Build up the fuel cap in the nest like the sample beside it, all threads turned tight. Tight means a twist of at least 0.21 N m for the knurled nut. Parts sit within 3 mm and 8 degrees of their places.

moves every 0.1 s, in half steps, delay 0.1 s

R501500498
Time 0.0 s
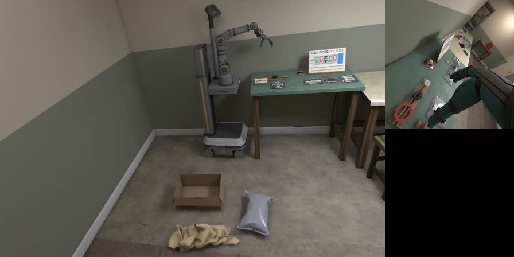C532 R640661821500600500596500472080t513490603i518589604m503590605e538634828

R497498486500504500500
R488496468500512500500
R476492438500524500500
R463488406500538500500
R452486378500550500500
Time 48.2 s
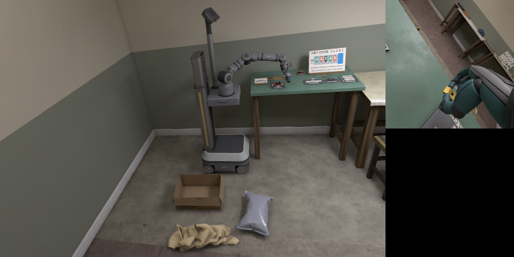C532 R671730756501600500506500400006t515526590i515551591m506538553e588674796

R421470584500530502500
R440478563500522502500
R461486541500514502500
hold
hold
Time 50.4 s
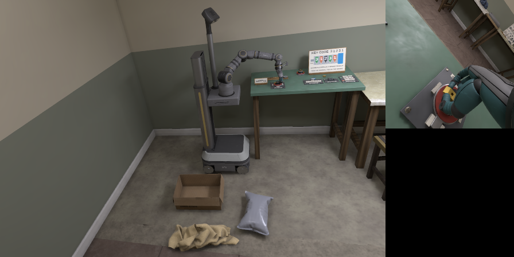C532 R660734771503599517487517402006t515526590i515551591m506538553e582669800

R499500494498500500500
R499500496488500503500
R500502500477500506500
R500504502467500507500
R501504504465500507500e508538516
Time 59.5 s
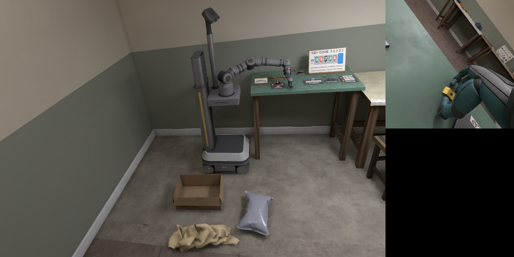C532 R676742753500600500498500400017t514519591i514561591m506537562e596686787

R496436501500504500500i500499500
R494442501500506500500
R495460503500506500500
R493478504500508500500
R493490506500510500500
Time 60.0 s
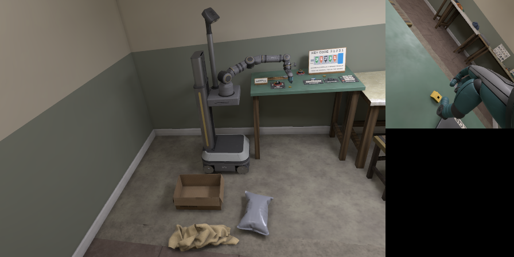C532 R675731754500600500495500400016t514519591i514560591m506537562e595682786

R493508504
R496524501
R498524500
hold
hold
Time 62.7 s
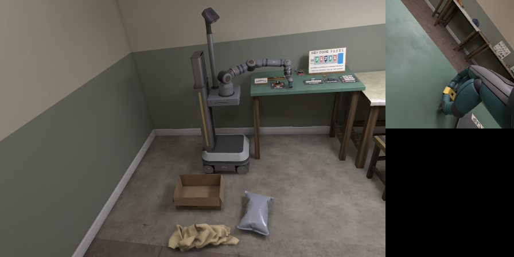C532 R676742753500600500492500400006t515525591i515551592m506537562e597688785

Rt501504498i501497498m500500497
Ri501496498
Rt501505498i501495498
Rm500500497
hold
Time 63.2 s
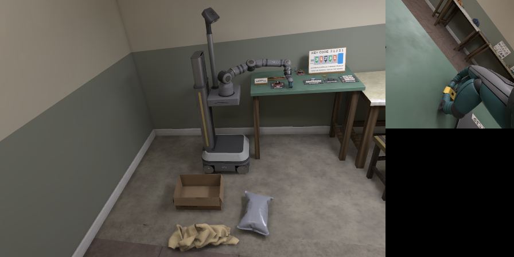C532 R676742753500600500492500400005t515526590i515551591m506537559e597688785

Rm500500497
Rt500504499m500500497
hold
hold
R500492498m500501498
R500484498
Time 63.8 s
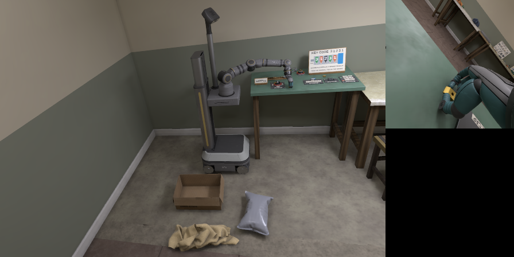C532 R676742753500600500492500400005t515526590i515551591m506537555e597688785

R500466498
R495454503
R476444521500506500500
R452444545500510500500e464442553
R427446570500516500500
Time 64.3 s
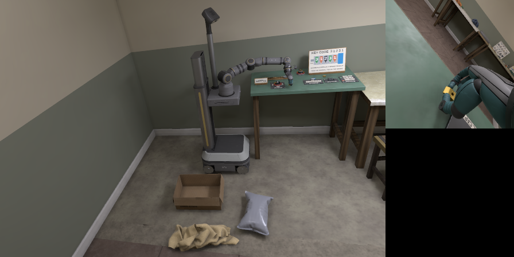C532 R675736754500600500491500400006t515526590i515551591m506538553e596685786

R414454582500518500500
R412458583500518500500
R418464575500516502500
R434472558500514502500
R453480541499510502500
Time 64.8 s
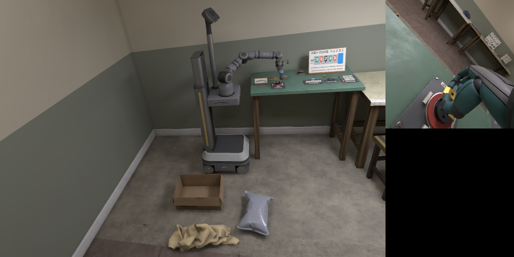C532 R660726769501600500481500402006t515526590i515551591m506538553e583672801

R475488523
hold
hold
R500500498
hold
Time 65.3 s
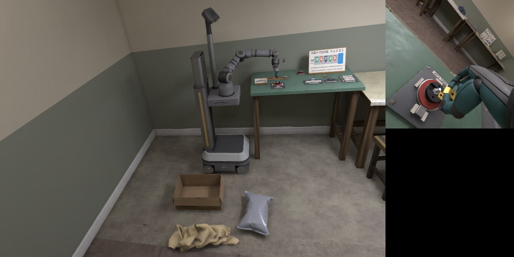C532 R652723776500600499475499403006t515526590i515551591m506538553e578669805

hold
R510506491506500499500
R523514484510498498500
R533522475515498496500
R537526474517496496500
R529528476520496497500
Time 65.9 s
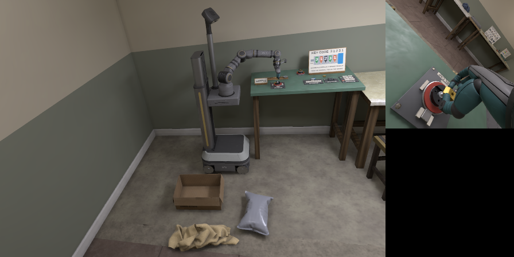C532 R656726774501600505476505403006t515526590i515551591m506538553e580670803

R519528485517498496500
R508530490515500496500
R503526495512500497500
R501522496
R500516498e502496493
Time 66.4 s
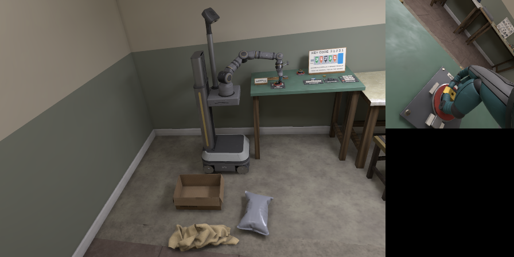C532 R659732772503599516478516404006t515526590i515551591m506538553e584671799

R499510496502500500500e501494496
R499504494
R499502494
R499500494498500500500
R499500496488500503500
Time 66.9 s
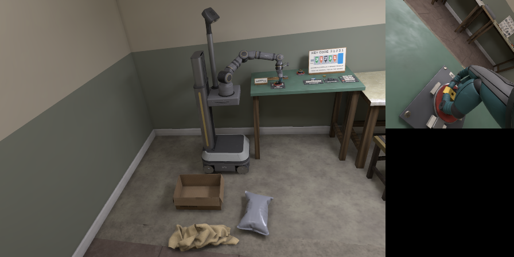C532 R659734771503598518478518404006t515526590i515551591m506538553e584670798

R500502500477500506500
R501504504467500508500
R501506504465500507500
R500506502474500505500
hold
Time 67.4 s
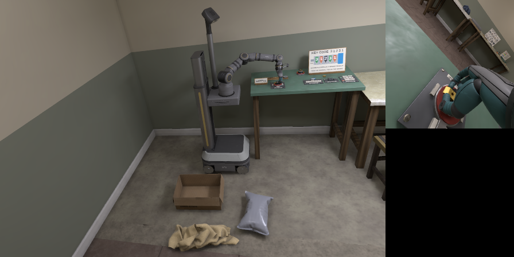C532 R659735771500600501477501403006t515526590i515550591m506538553e585676801

R498504499
R500504498
hold
hold
hold
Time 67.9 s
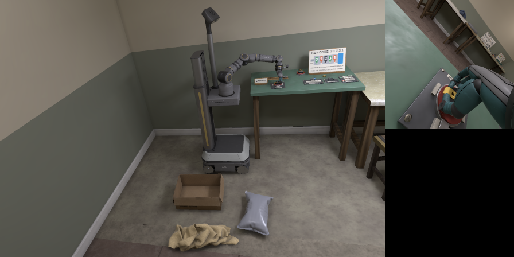C532 R659736771499600496478495403005t515526590i515550591m506538553e585678802

R500500498t500504499i501496499
Rt500501500i500499500
Rt500499500i500501500
Rt500498500
Rt500498500i500502500
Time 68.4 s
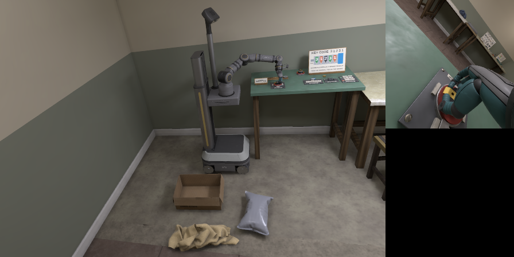C532 R659736771499600496478495403007t515525590i515551591m506538553e585678802

Rt500497500i500503500
Rt499496500i499504500
Rt499498500i499504500m500499503
Rt500499500i499503500m500499506
Rm500499506
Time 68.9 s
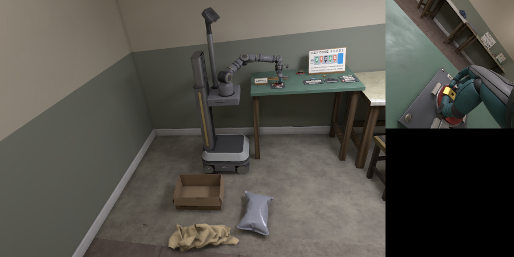C532 R659736771499600496478495403013t514521590i515556591m506537554e585678802

R500496498i500501500m499500505
R500478498502500500500m499500504
R498456499504500499500
R489434505506500499500m500500502
R479428514508500498500
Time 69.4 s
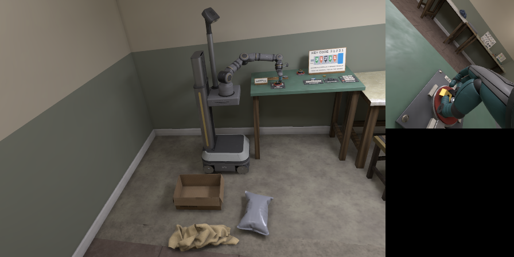C532 R659733771499600496477496403013t514521590i514557591m505536561e585677802

R465446524
R459470527
R468490521
hold
R494498501500500500500
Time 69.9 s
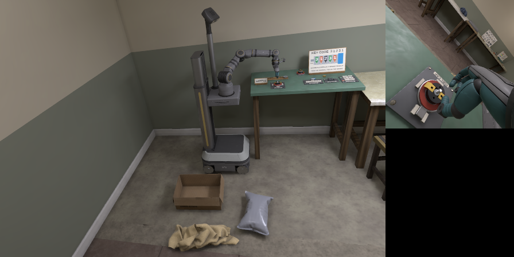C532 R652723776500600500478500403013t514521590i514557591m505536562e578669805

hold
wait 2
Rt500500501i500501502m500500501
Rt500495507i500508509m500501510
Rt500484513i501519513m499508527
Rt500475512i503525510m499532539
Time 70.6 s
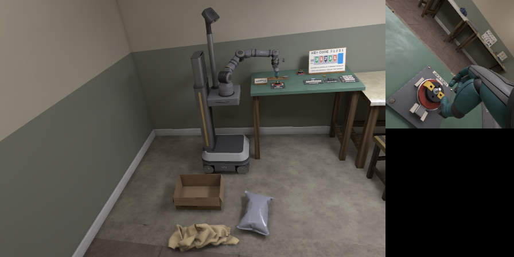C532 R652723776500600500478500403018t514518594i514562598m505536568e577669806

Rt500474506i505522504m500550532
Rt498483501i505513500m501540516
Rm501524502
Rt499497499m501511499
hold
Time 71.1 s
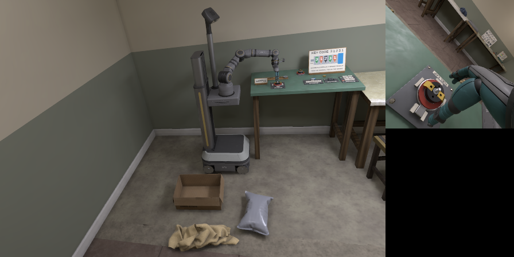C532 R652723776500600500478500403080t513490604i520589604m505584605e577669806

R502500500500496500500t500507501i500497501m501494500
R508498506500484500500t500513501i500491501m500487500e493490498
R514498513500466500500t500516501i500488501
R522496523500446500500t500512500i500489500m500489500
R528496528500428500500t500505500i500490499m500495500
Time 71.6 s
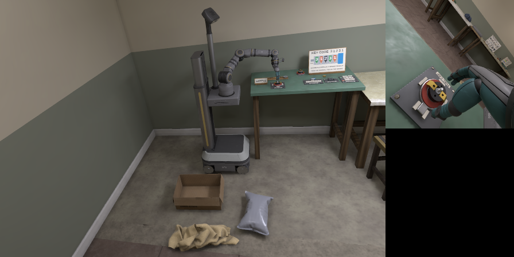C532 R654723777500600500489500401061t513503605i520578606m505576605e576668806

R531496533500420500500t500503500i500496500m500496500
R534496535502414500500t500502500i500501500m500499500
R534496535502414500500t500506500i500500501m500498500
R534496535502414500500t500501500i500499500m500499500e474456480
R534496535500414498500t500504500i500497500m500498500e480456472
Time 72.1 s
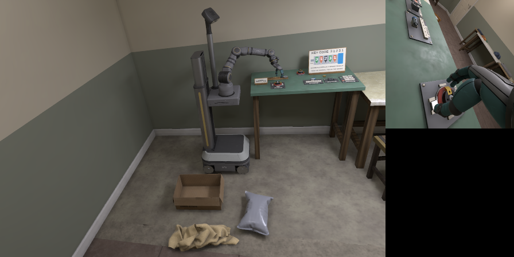C532 R660723785500600500547500412050t513510604i520573606m505571605e569662807

R534494537500414498500t500498500m500499500e488456462
R534494535500414500500e495460458
R534496535502414500500e504470458
R534496535502414500500m500501500e512478458
R534496535500414500500e518484456
